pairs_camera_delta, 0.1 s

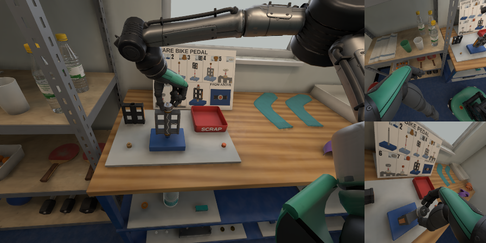R -44 -55 482, -8 78 62, 72 -39 58, 31, tips 15 24 125, 24 70 125, 6 70 125, -10 40 66, -22 40 59. L -468 8 67, 34 82 47, 35 36 -87, 96, tips 15 12 123, 21 -106 124, 4 -106 125, -13 -107 122, -28 -104 102. Base. Head -28 32. Camera 1288, 7 -78 -63

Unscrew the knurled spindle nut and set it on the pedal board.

R: position x=+0 y=+1 z=-1 rotation rx=-2.5 ry=+22.7 rz=+17.1 grip=-1 thumb thumb_x=+0 thumb_y=+0 thumb_z=+0 index index_x=-1 index_y=+1 index_z=+0 middle middle_x=+0 middle_y=+0 middle_z=+0 ring ring_x=+0 ring_y=+0 ring_z=-1 little little_x=+0 little_y=+0 little_z=+0 | L: position x=+0 y=+0 z=+0 rotation rx=+0.0 ry=+0.0 rz=-0.1 | base forward=+0 left=+0 turn_left=+0.0
